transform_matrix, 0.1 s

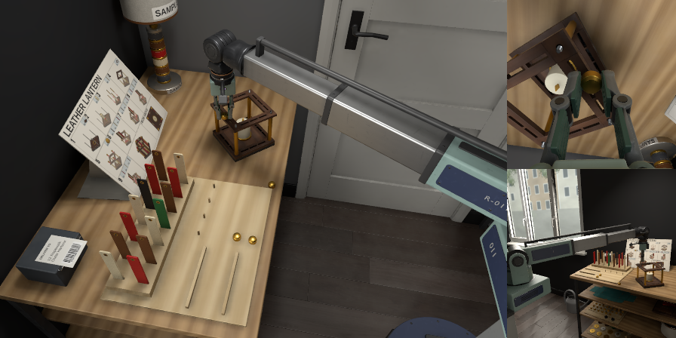R 856 -427 172, 0 0 -100, 96 29 0, 22. Base. Camera 604 458 917, 12 -66 -74, -98 -19 1
matrix: -0.292 0.956 0.003 0.856 0.956 0.292 0.002 -0.427 0.001 0.003 -1.000 0.172; gripper: 0.022
base: 0.000 0.000 0.000

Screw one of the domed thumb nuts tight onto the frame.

matrix: -0.446 0.895 0.003 0.836 0.895 0.446 0.002 -0.498 0.001 0.004 -1.000 0.189; gripper: 0.012
